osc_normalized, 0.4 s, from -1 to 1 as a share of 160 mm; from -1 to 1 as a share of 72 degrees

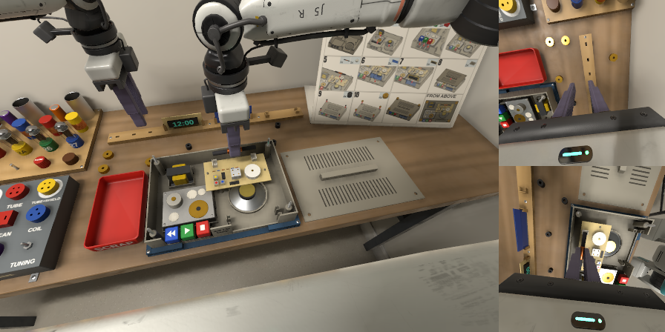R 454 -32 89, 0 0 -100, -100 -3 0, 9. L 591 185 97, 0 0 -100, 100 2 0, 33. Base. Head -10 55. Camera 141 -12 464, 56 -10 -82, -17 -99 0

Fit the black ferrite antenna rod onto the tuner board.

[-0.017, 0.015, -0.078, 0.000, 0.000, 0.000, 1.00, 0.000, 0.000, 0.000, 0.000, 0.000, 0.000, 0.49, 0.000, 0.000, 0.000, 0.000, 0.000]
